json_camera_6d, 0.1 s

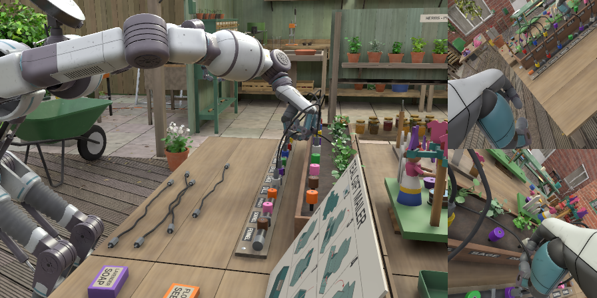R 227 -27 1383, -15 98 8, 75 17 -63, 0, tips 24 48 133, 28 65 135, 9 54 87. L -36 -294 1934, 1 96 28, -92 -10 38, 10, tips 24 -37 133, 26 -80 135, 8 -54 93. Base. Camera 499, -1 -96 -28
{"right": {"position": [0.227, -0.027, 1.383], "rotation": [0.637, 0.036, 0.770, 0.755, 0.171, -0.633], "gripper": 0.000, "thumb": [0.024, 0.048, 0.133], "index": [0.028, 0.065, 0.135], "middle": [0.009, 0.054, 0.087]}, "left": {"position": [-0.036, -0.294, 1.934], "rotation": [-0.395, 0.262, -0.880, -0.919, -0.104, 0.381], "gripper": 0.010, "thumb": [0.024, -0.037, 0.133], "index": [0.026, -0.080, 0.135], "middle": [0.008, -0.054, 0.093]}, "base": [0.000, 0.000, 0.000]}

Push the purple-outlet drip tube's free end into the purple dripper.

{"right": {"position": [0.226, -0.058, 1.375], "rotation": [0.638, 0.036, 0.769, 0.754, 0.171, -0.634], "gripper": 0.000, "thumb": [0.025, 0.055, 0.130], "index": [0.029, 0.057, 0.131], "middle": [0.009, 0.054, 0.085]}, "left": {"position": [-0.036, -0.294, 1.934], "rotation": [-0.395, 0.262, -0.880, -0.919, -0.104, 0.381], "gripper": 0.009, "thumb": [0.024, -0.037, 0.133], "index": [0.026, -0.080, 0.135], "middle": [0.008, -0.054, 0.093]}, "base": [0.000, 0.000, 0.000]}
